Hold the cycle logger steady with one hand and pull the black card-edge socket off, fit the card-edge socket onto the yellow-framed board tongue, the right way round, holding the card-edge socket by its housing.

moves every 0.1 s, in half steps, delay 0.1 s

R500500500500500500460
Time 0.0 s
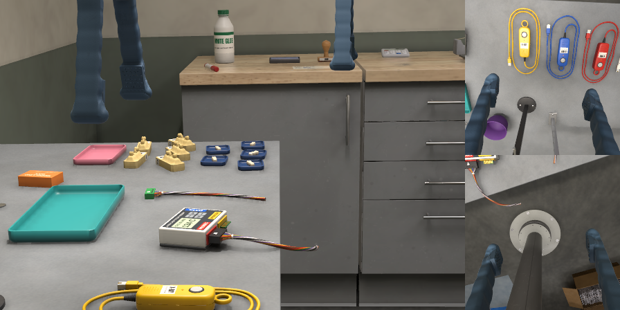C513 R538530534500600500520500598124e575470609 L465529436500600500480500402124e521481377

R497504492500500500460 L503502512500512500500
R492512481500502502460 L505506530500532502500
R485520467 L510510555502558504500
R477528456500502504500 L514514573503578506500
R473532449501502506460 L519518585505590508500
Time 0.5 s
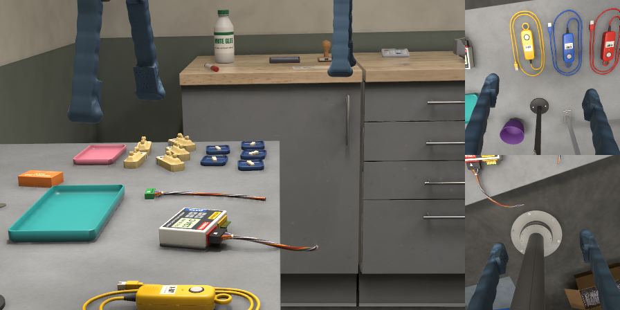C513 R536533529499600500521500598084e570471605 L466530444498600501453500412124e519484381

R470536445501504506460 L519520590505596508500
R470536445501504506472 L522520592507598505500e481550548
R470536447501504506500 L522522592506598503500e481554554
R469538449501504506500 L523524590508598503500e484556558
R469538449501502506500 L523524588508598503500e484554560
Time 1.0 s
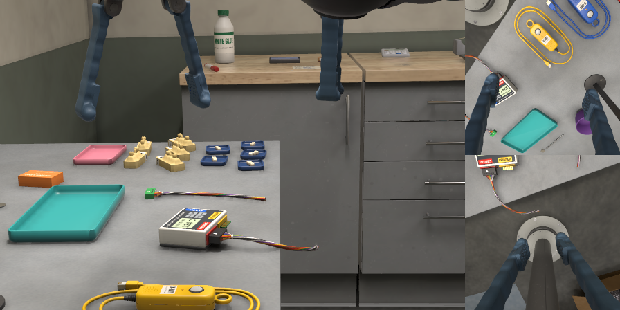C513 R529541517495600501524500597040e561476595 L471535464498600507406500466124e515494392

R467538449501502506500 L523526588508598501500e487552566
R467540449501502506500 L525528588508598499500e489552571
R465540451501504506500 L527530588508598499500
R465542453501504506500 L529532586508598499500
R463542458501504506500 L529536584508598497500
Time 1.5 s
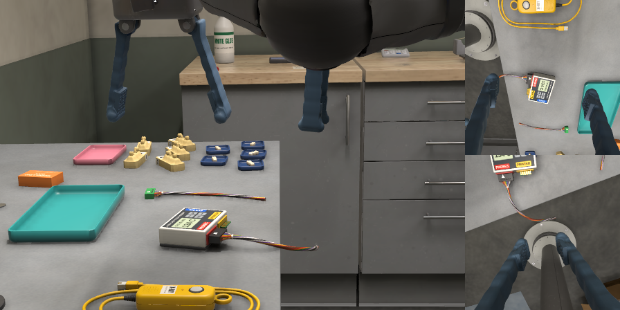C513 R522549506492600503526500597040e553481584 L476541483506599512408501540124e512505408

R462544460501504508500 L530540581508598495500
R460544462 L532544577507598493500
R458546464501502506500e482534460 L534546575506598495500e503518584
R457546470501502506500e484536461 L537554567505598493500e504512580
R455550476501504508500 L538560560503598494500e506508576
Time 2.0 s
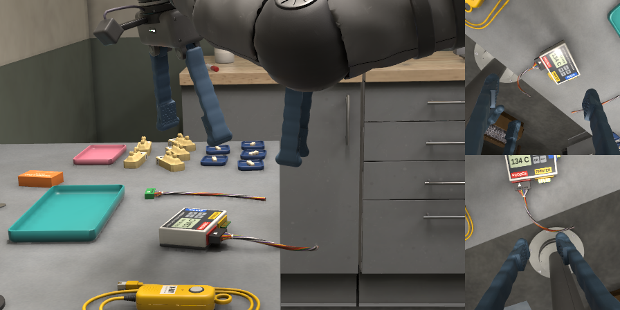C513 R514558499488599504528500596040e549485576 L483549499518598509453501588124e512511423

R456548484 L537564546503594494500e511514567
R457546490501504506500 L536564533501588494500e512514555
R462538498501502506500 L530558517502574496500e510516539
R468530501 L525550507500560496500e506510523
R480520504 L516534502500540498500e503506512
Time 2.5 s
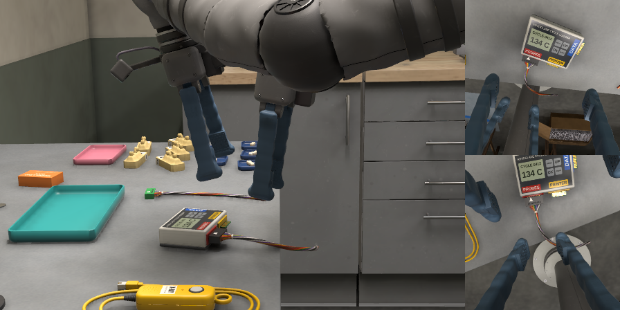C513 R504569496484599505530500595040e547493569 L491564507525597494522500598124e514513439

R490510501500500502500 L508518499
hold
hold
hold
R498502500 L498500500
R488512501 L486506499
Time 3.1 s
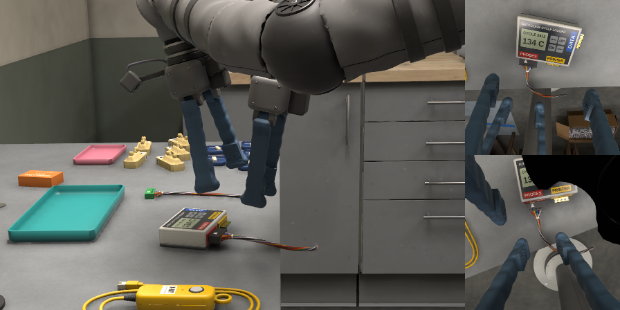C513 R503570496483598505530500595040e547494569 L492566507525597492530500595124e515514439

R476526502 L470512501500502500500
R470534503 L460518502
R468536503 L458518502
R478524502 L470514501
R488512501
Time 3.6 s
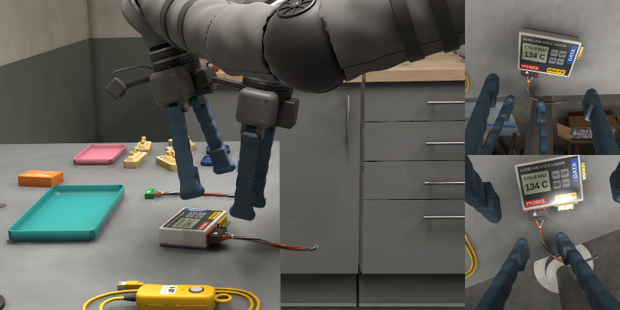C513 R498575497484599505530500595040e546496567 L486569507525596491531500595124e516514443

hold
L500500500
hold
hold
Le497494494
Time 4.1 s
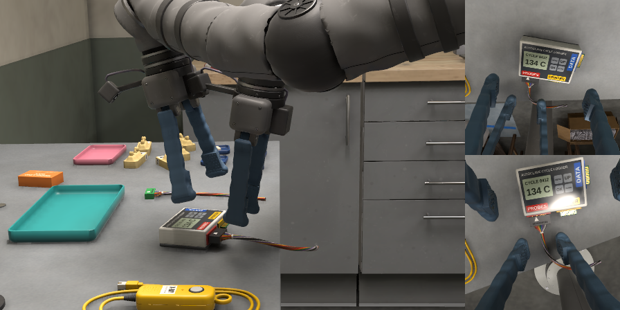C513 R497577497483598505530500595040e546497566 L484569507525597492531500595124e516514445

Le493486491
Le491478489
R500504500 L504510502
R498510500 L510526501
R496520502 L512548503
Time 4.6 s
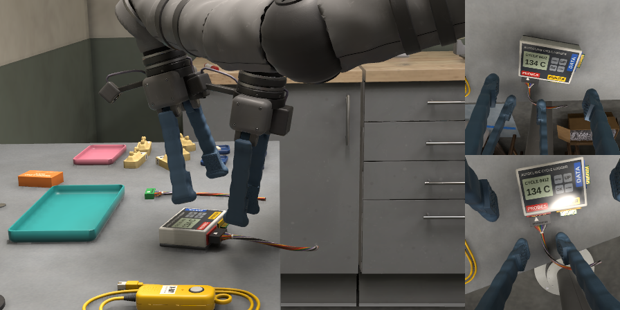C513 R497577497483598505530500595040e546498566 L485571507524597491531501595124e515512444

R494526503 L510566503
R490528503 L506568501
R488528503 L502556500
R488524503 L500534500
R490518503
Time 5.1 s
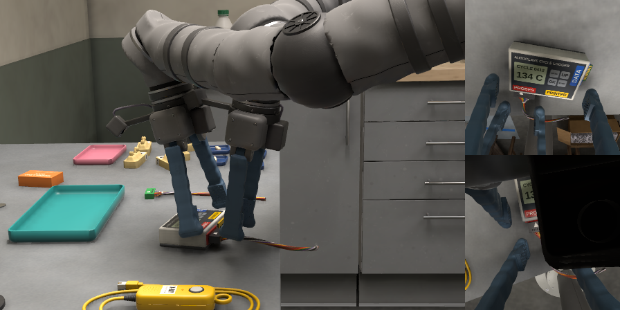C513 R495583498484599505530500595040e546501565 L486583507525596491531500595124e518519445

hold
R496502500
L500500500
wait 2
R494504503503502506500 L500500500502500500464
R490506503503502512500
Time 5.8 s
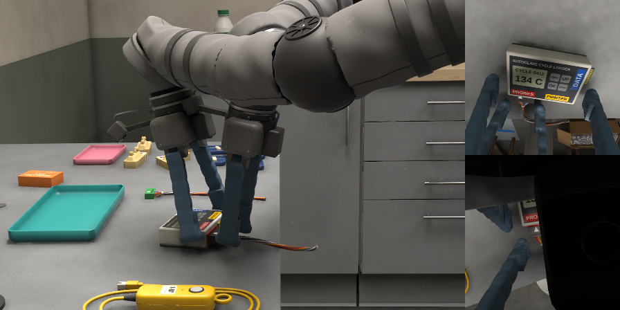C513 R494584498483598505530500595040e546502564 L486584508525597492531500595124e518519445

R486510503506500516500
R486510505506500516500
R490506505503500512500
hold
R498500500
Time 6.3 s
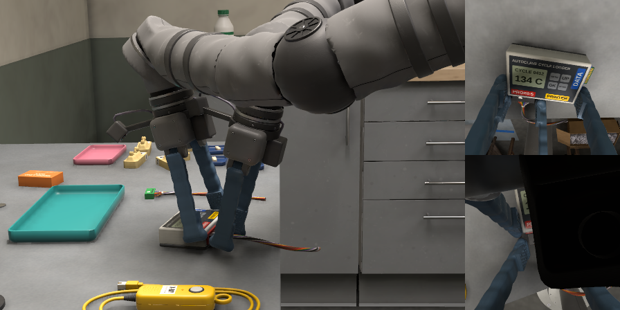C513 R492586499474596509531500595040e546502564 L486584508525597492531499595099e518520444

R500500498500500500480
hold
R500500500
hold
hold
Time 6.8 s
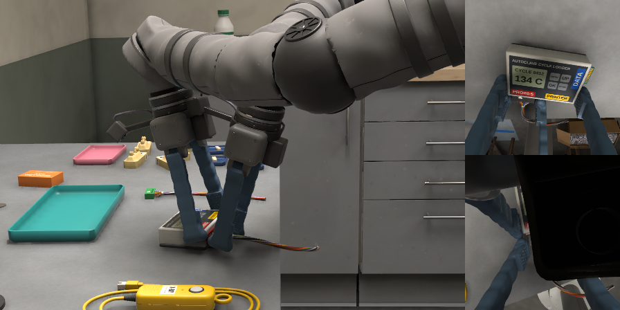C513 R491586499473596508531500595038e547502565 L486584508525597492531500595099e518520444

hold
hold
hold
R504500498
R510500497 L500502500
R516500494
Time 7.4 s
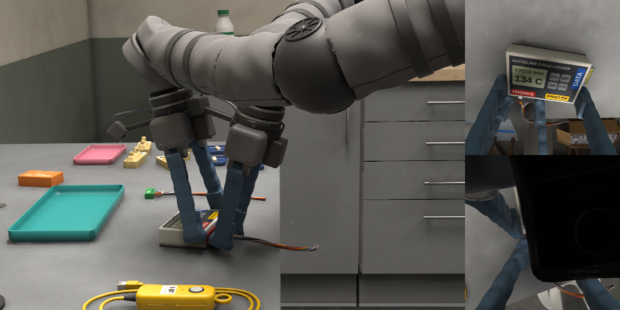C513 R492586499473596509531500595033e547502565 L486584508525597492531500595099e518520444

R519500492
R523500490e502506504
R525500491
R524500500
R520500514
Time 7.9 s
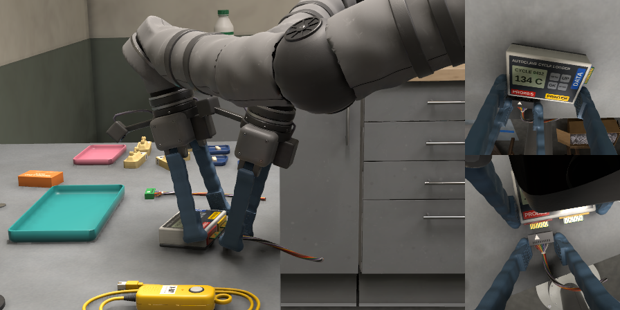C513 R495586497473596508531500595033e547503565 L486584508525597493531499595099e518520444

R517500528
R516500541
R513500547
R507500550
R500500540
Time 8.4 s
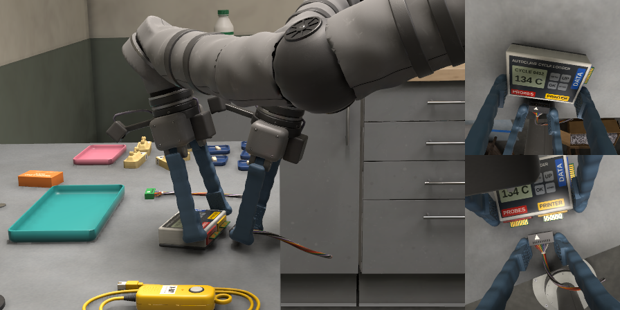C513 R499586506473596508531500595033e550502574 L486584508525597492531500595099e518520444

R495500529
R493502515
hold
hold
hold
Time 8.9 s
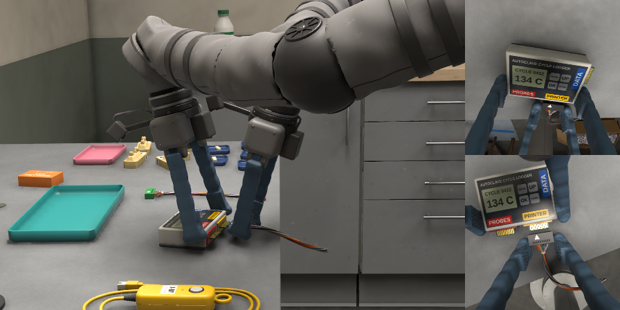C513 R498586509473596508531500595033e551501576 L486584508525597492531500595099e518520444

R496500500
R490500503 L500504500
R486498503
R486498503 L500506500
R486500505 L500510500
R484500506 L502512500
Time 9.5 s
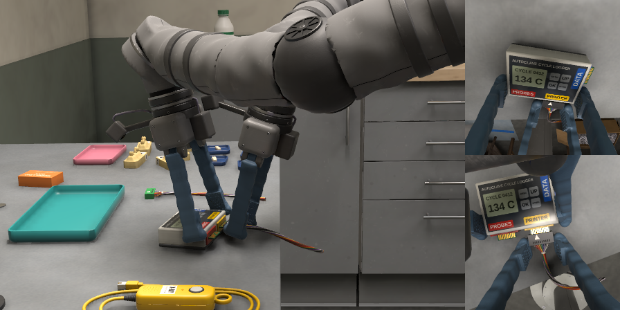C513 R496586510474596508531500595033e550501576 L486584508525597493531500595099e518519445

R479500506 L502514500
R475500509
R473500509
R473500511
R477500508
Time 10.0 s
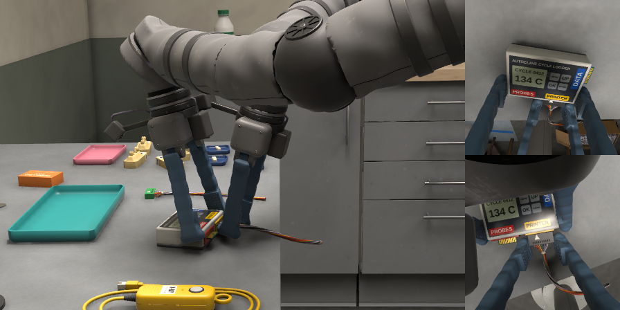C513 R494586511475596508531500595033e550501575 L485584508524597493530500595099e518519445

R481500508e502508500
R490500505 L510512499
R500500502 L512510499
R506500499 L512506499
R512500499 L510504499
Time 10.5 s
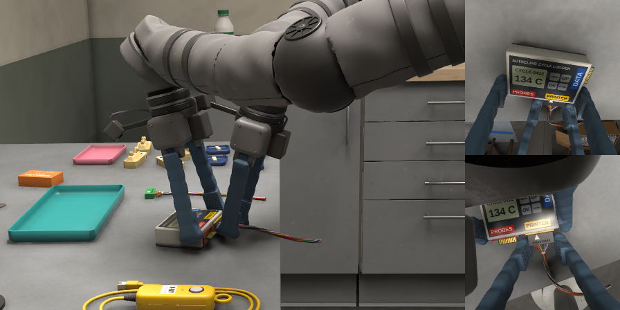C513 R494586510474596508531500595033e551502576 L485584508524597493531500595099e518519445

R508500499 L506502499
hold
hold
hold
R500500500
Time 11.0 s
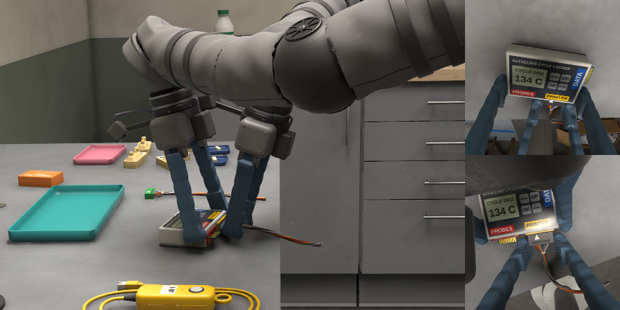C513 R495586510473596509531500595033e551502576 L486584508524597492531500595099e518520444

R498500500500500500510 L500500498500500500525
R498500500500500500507
hold
L500500500
hold
hold
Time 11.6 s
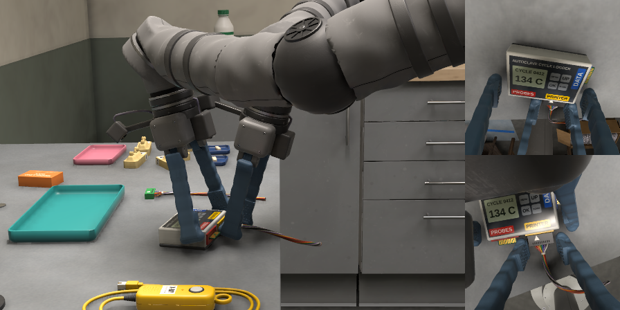C513 R495586510473596509531500595040e551502576 L486584507525597492531500595124e518520444

R502498500 L500496500
R514490497 L500484500
R527476491 L500466500
R539458486 L498446500
R545444485500500500540 L500432500
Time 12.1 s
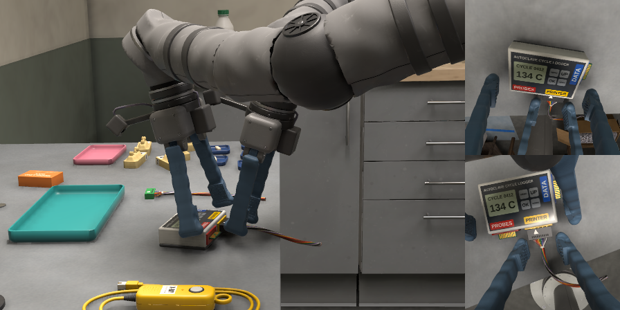C513 R499582509473596508531500595040e551500577 L486579508524597492531499595124e517517443

R547434485 L500426500
R547428487 L500424500
R543426486e499456506 L500424500
R541428488e498458504 L500426498
R533440489e498466502 L500436498
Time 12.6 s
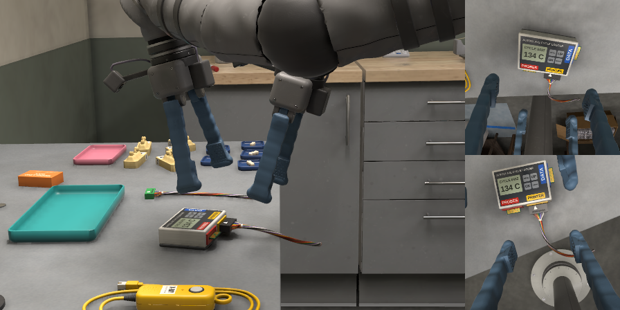C513 R508568506473596508531501595080e551491579 L486564508524597493531500595124e514510442

R523454494 L500452500
R514474497 L500474500
hold
L500498500
hold
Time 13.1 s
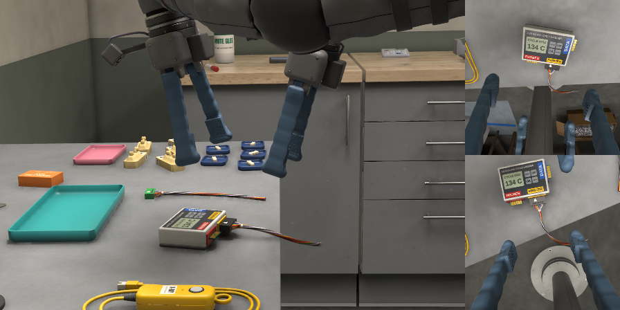C513 R512561505473596508531500595080e551486580 L486557507524597492531500595124e512503441

hold
hold
hold
hold
hold
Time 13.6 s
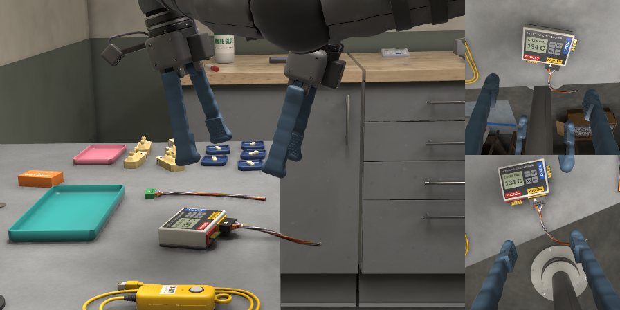C513 R512561505473596508531500595080e550486580 L486556507525597492531500595124e512503441

hold
hold
hold
hold
hold
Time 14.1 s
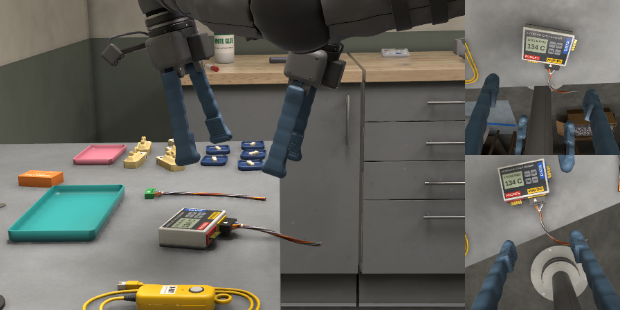C513 R512561505473596508531500595080e550486580 L486556507525597492531500595124e512503441

done
